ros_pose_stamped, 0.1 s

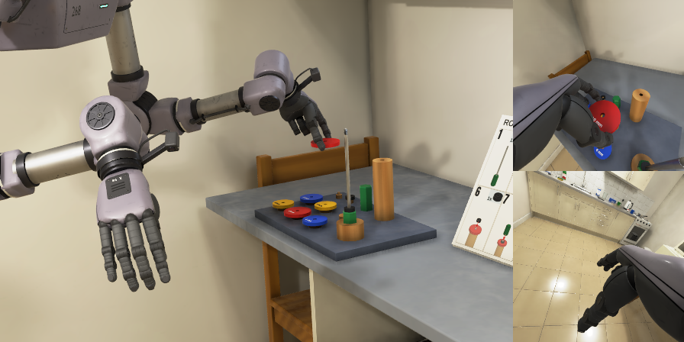R 307 -393 228, 24 -2 -97, 28 -96 9, 96, tips 15 -12 123, 26 105 124, 5 106 125, -16 106 122, -40 102 103. L 418 436 218, 39 -1 -92, 4 -100 3, 41, tips 14 -9 125, 24 -83 126, 5 -45 62, -12 -42 56, -28 -40 51. Base. Camera 702 -1441 623, -22 95 -24, 97 21 -7
right_pose: {position: {x: 0.3072, y: -0.3928, z: 0.2285}, orientation: {x: 0.982, y: 0.145, z: 0.117, w: 0.028}}
right_gripper: {position: 0.0960}
right_thumb: {thumb_x: 0.0150, thumb_y: -0.0120, thumb_z: 0.1231}
right_index: {index_x: 0.0259, index_y: 0.1054, index_z: 0.1244}
right_middle: {middle_x: 0.0050, middle_y: 0.1063, middle_z: 0.1253}
right_ring: {ring_x: -0.0161, ring_y: 0.1062, ring_z: 0.1217}
right_little: {little_x: -0.0397, little_y: 0.1020, little_z: 0.1032}
left_pose: {position: {x: 0.4178, y: 0.4362, z: 0.2184}, orientation: {x: 0.979, y: 0.024, z: 0.201, w: 0.010}}
left_gripper: {position: 0.0406}
left_thumb: {thumb_x: 0.0142, thumb_y: -0.0087, thumb_z: 0.1246}
left_index: {index_x: 0.0238, index_y: -0.0832, index_z: 0.1257}
left_middle: {middle_x: 0.0050, middle_y: -0.0453, middle_z: 0.0625}
left_ring: {ring_x: -0.0117, ring_y: -0.0424, ring_z: 0.0558}
left_little: {little_x: -0.0277, little_y: -0.0401, little_z: 0.0510}
base: {forward: 0.0000, left: 0.0000, turn_left: 0.000}

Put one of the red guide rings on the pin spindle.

right_pose: {position: {x: 0.3071, y: -0.3927, z: 0.2287}, orientation: {x: 0.982, y: 0.145, z: 0.117, w: 0.028}}
left_pose: {position: {x: 0.4237, y: 0.3970, z: 0.2546}, orientation: {x: 0.980, y: -0.002, z: 0.200, w: 0.018}}
left_gripper: {position: 0.0256}
left_thumb: {thumb_x: 0.0157, thumb_y: -0.0193, thumb_z: 0.1243}
left_index: {index_x: 0.0228, index_y: -0.0735, index_z: 0.1256}
left_middle: {middle_x: 0.0050, middle_y: -0.0445, middle_z: 0.0629}
left_ring: {ring_x: -0.0116, ring_y: -0.0425, ring_z: 0.0557}
left_little: {little_x: -0.0273, little_y: -0.0395, little_z: 0.0515}
base: {forward: 0.0000, left: 0.0002, turn_left: 0.000}
